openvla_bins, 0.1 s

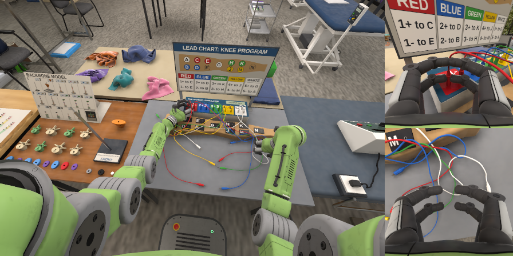R 363 119 775, 8 35 93, 96 23 -17, 19, tips 18 -18 131, 18 18 131, -18 18 130, -18 -18 131. L -18 -151 932, 60 -66 45, 80 49 -34, 0, tips 18 5 130, 18 -5 130, -18 -10 130, -18 10 130. Base. Camera 1547, 0 -58 -82

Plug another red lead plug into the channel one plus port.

128 128 128 128 128 128 38 128 128 128 128 128 128 128 128 128 128 128 128 128 128 128 128 128 128 0 128 128 128 128 128 128 128 128 128 128 128 128 128 128 128
